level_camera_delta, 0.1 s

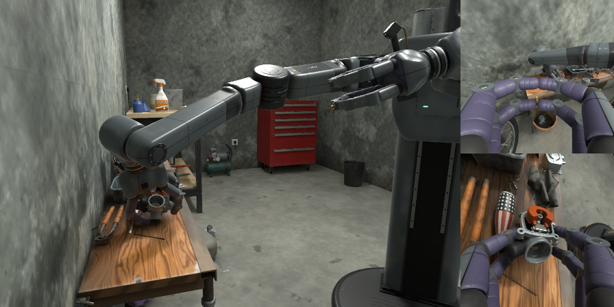R -196 296 780, 10 81 57, 92 -29 25, 57, tips 22 -37 176, 22 39 176, -22 36 176, -22 -41 176. L 195 -1 600, -95 31 3, 3 0 100, 0, tips 22 8 152, 22 -6 152, -22 -11 156, -22 10 156. Camera 337, 0 18 98, 100 0 0

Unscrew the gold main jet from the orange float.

R500500500500500500494t500502500i500498500m500499500r500503500 L500500500t500493496i500510494m500518488r500482488
